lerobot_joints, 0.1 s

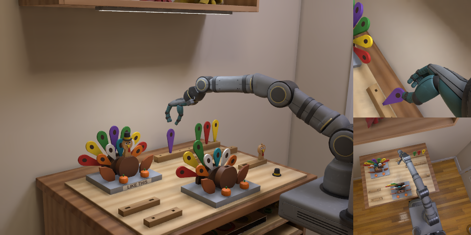R joints -9 55 4 42 1 35 -6, 728 155 1059, 19 5 -98, 94 27 20, 23, tips 13 22 104, 18 57 105, 3 58 105. Torso joints 580. Base. Camera -521 1209 1464, 74 -63 -23, -65 -76 2
{"j1.pos": -9.2, "j2.pos": 54.6, "j3.pos": 4.3, "j4.pos": 42.3, "j5.pos": 1.1, "j6.pos": 34.6, "j7.pos": -6.2, "grip.pos": 28, "thumb_x.pos": 12.7, "thumb_y.pos": 22.2, "thumb_z.pos": 104.4, "index_x.pos": 18.0, "index_y.pos": 57.1, "index_z.pos": 105.4, "middle_x.pos": 2.9, "middle_y.pos": 57.6, "middle_z.pos": 105.5, "t1.pos": 580.4, "forward.pos": 0.0, "left.pos": 0.0, "turn_left.pos": 0.0}

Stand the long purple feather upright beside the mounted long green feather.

{"j1.pos": -8.3, "j2.pos": 60.5, "j3.pos": 5.1, "j4.pos": 38.9, "j5.pos": 1.3, "j6.pos": 31.4, "j7.pos": -7.7, "grip.pos": 29, "thumb_x.pos": 13.3, "thumb_y.pos": 21.9, "thumb_z.pos": 104.8, "index_x.pos": 17.6, "index_y.pos": 57.8, "index_z.pos": 106.2, "middle_x.pos": 2.9, "middle_y.pos": 58.2, "middle_z.pos": 105.8, "t1.pos": 580.5, "forward.pos": 0.0, "left.pos": 0.1, "turn_left.pos": 0.0}
